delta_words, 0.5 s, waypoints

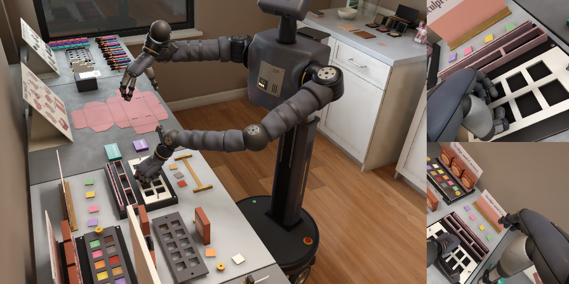R -246 630 1234, 0 100 0, -76 0 -65, 96, tips 15 -12 123, 21 106 124, 4 106 125, -13 107 122, -28 104 102. L -245 990 1186, -1 98 18, 90 -7 43, 10, tips 18 -29 106, 18 -64 107, 6 -43 73, -10 -40 63, -22 -40 56. Base. Camera 1019, 1 56 83, 100 -1 0

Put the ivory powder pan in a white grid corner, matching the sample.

R right 0 L up 94 near 1 open 1t499500500i500500500m500499501r500500503l501501503
